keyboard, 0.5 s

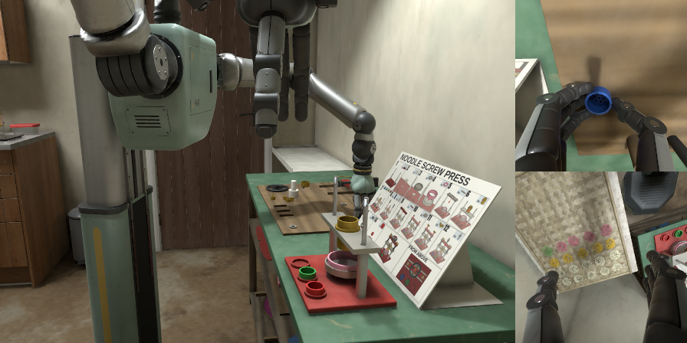R 18 29 398, 0 100 0, 15 0 99, 126, tips 0 -75 145, 23 74 147, 0 74 147, -23 74 147. L 344 437 1240, 0 100 0, -1 0 100, 35, tips 0 23 144, 23 -20 145, 0 -29 147, -23 -19 146. Base. Camera 469, 0 22 98, 100 1 0

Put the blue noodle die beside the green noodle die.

L> a2 r17 s2 x15 thumb 0 -1 0 index 0 1 0 middle 0 2 0
